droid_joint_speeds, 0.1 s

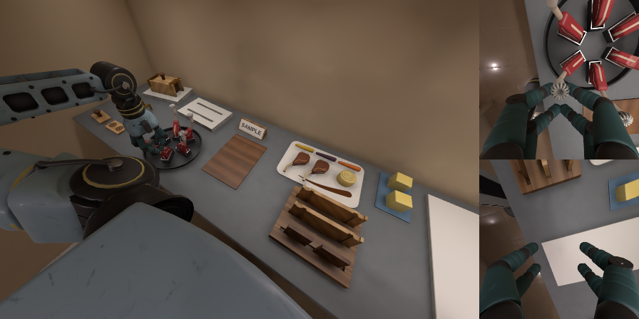R joints 119 74 -100 120 106 -102 55, 384 -294 219, 0 1 -100, 99 -14 0, 59, tips 19 -38 131, 19 38 131, -19 37 131, -19 -37 131. L joints 65 139 -73 130 -75 78 -7, 196 505 135, 0 0 -100, 100 3 0, 10, tips 19 14 131, 19 -12 131, -19 -4 131, -19 8 131. Torso joints 715. Base. Head 41 52. Camera 108 50 529, 47 41 -78, 66 -75 0

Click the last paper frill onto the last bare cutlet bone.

[0.00, -0.01, 0.00, -0.01, 0.00, 0.00, 0.01, 0.47, 0.000, 0.000, 0.000, 0.000, 0.000, 0.000, 0.000, 0.000, 0.000, 0.000, 0.000, 0.000, -0.02, -0.02, -0.03, -0.01, -0.02, -0.04, 0.00, 1.00, 0.000, 0.000, 0.000, 0.000, 0.000, 0.000, 0.000, 0.000, 0.000, 0.000, 0.000, 0.000, 0.000, 0.000, 0.000, 0.00, 0.00, 0.00]
